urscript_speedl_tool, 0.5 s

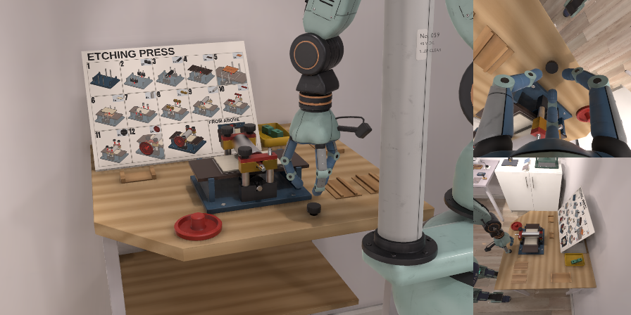R 138 415 919, 0 100 0, -79 0 -62, 38, tips 0 -27 146, 23 13 146, -23 14 146. Base. Camera 482, -1 36 93, 100 2 0

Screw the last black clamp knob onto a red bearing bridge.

speedl(in_tool([0.005, -0.004, 0.031, 0.00, 0.00, -0.14]), a=5)
rq_move(188)
set_thumb([0.000, 0.000, 0.000])
set_index([0.000, 0.000, 0.000])
set_middle([0.000, 0.000, 0.000])
set_base([0.000, 0.000, 0.000])
